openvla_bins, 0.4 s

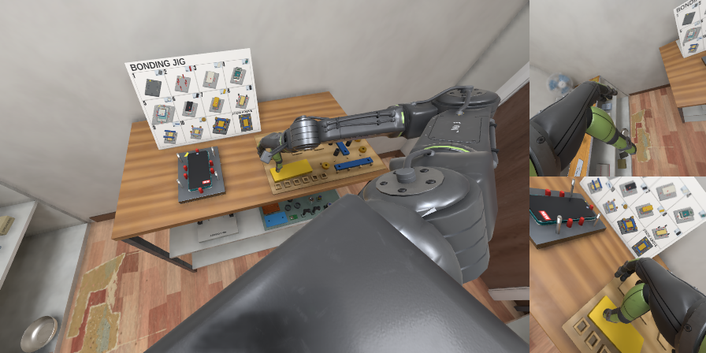R 19 -52 656, 0 55 83, -61 -67 44, 66, tips 15 6 124, 23 88 125, 6 88 125, -10 40 66, -21 39 59. L -523 45 95, 0 56 83, 60 67 -45, 96, tips 15 12 123, 21 -106 124, 4 -106 125, -13 -107 122, -28 -104 102. Base. Head -37 56. Camera 582, 0 -56 -83

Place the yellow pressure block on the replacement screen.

179 132 137 128 160 177 176 128 128 128 128 128 128 128 128 128 128 128 128 128 128 128 128 128 128 128 128 128 255 128 128 128 128 128 128 128 128 128 128 128 128 128 128 128 128 128 128 128 128
